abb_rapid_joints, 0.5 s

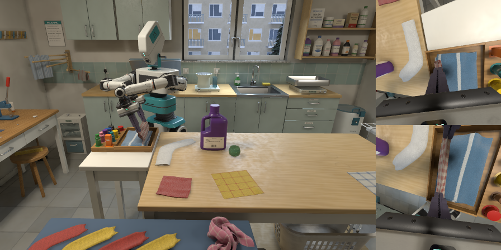R joints 87 0 -82 85 -81 82 -130, 355 147 123, -20 28 -94, 53 -77 -34, 2. L joints 107 27 -113 77 -76 99 79, 499 246 123, -19 29 -94, 53 -78 -34, 2. Torso joints 376. Base. Camera 1392 1265 681, -76 -54 -37, -58 81 0
T_ROB_R: MoveAbsJ [87.3,-0.1,-82.3,85.3,-80.6,82.1,-129.5], vmax, fine, tool0;
T_ROB_R: g_MoveTo 2.1;
T_ROB_L: MoveAbsJ [106.7,27.4,-112.7,76.9,-76.1,99.0,79.1], vmax, fine, tool0;
T_ROB_L: g_MoveTo 2.1;
Set_torso [376.3];
Set_base [0.0,0.0,0.0];

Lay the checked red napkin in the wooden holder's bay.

T_ROB_R: MoveAbsJ [85.2,3.1,-83.4,86.3,-81.7,81.1,-132.2], vmax, fine, tool0;
T_ROB_R: g_MoveTo 2.0;
T_ROB_L: MoveAbsJ [103.6,23.0,-112.7,71.7,-76.7,97.6,78.7], vmax, fine, tool0;
T_ROB_L: g_MoveTo 1.7;
